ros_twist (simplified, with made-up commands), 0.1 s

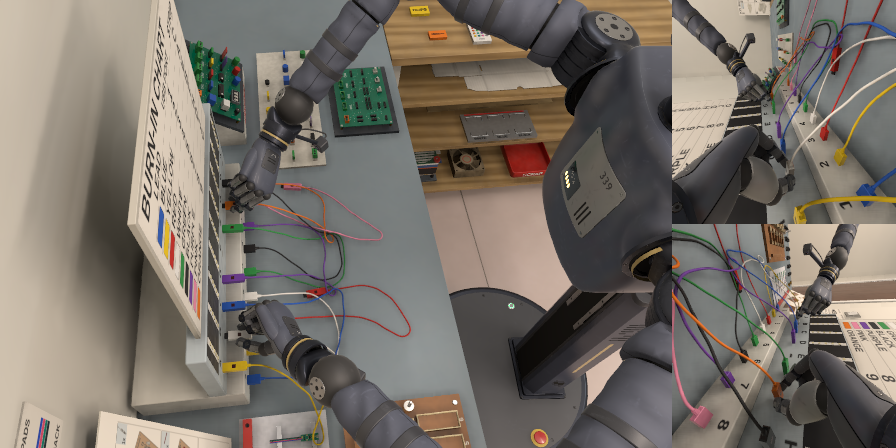R 679 -142 126, 73 15 -67, -11 99 9, 1, tips 14 36 124, 16 59 126, 6 45 63, -10 43 56, -22 42 51. L 645 128 126, 81 -5 -59, -2 99 -11, 3, tips 14 -34 124, 16 -59 125, 7 -45 63, -10 -42 57, -22 -41 52. Base. Camera 512 449 992, -3 -53 -85, -100 2 2

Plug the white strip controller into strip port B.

right_twist: {linear: {x: 0.000, y: 0.000, z: 0.000}, angular: {x: 0.00, y: 0.00, z: 0.00}}
right_gripper: {position: 0.000}
right_thumb: {thumb_x: 0.000, thumb_y: 0.000, thumb_z: 0.000}
right_index: {index_x: 0.000, index_y: 0.000, index_z: 0.000}
right_middle: {middle_x: 0.000, middle_y: 0.000, middle_z: 0.000}
right_ring: {ring_x: 0.000, ring_y: 0.000, ring_z: 0.000}
right_little: {little_x: 0.000, little_y: 0.000, little_z: 0.000}
left_twist: {linear: {x: 0.012, y: 0.002, z: -0.006}, angular: {x: 0.00, y: 0.00, z: 0.00}}
left_gripper: {position: 0.000}
left_thumb: {thumb_x: 0.000, thumb_y: 0.000, thumb_z: 0.000}
left_index: {index_x: 0.000, index_y: 0.000, index_z: 0.000}
left_middle: {middle_x: 0.000, middle_y: 0.000, middle_z: 0.000}
left_ring: {ring_x: 0.000, ring_y: 0.000, ring_z: 0.000}
left_little: {little_x: 0.000, little_y: 0.000, little_z: 0.000}
cmd_vel: {linear: {x: 0.000, y: 0.000}, angular: {z: 0.00}}
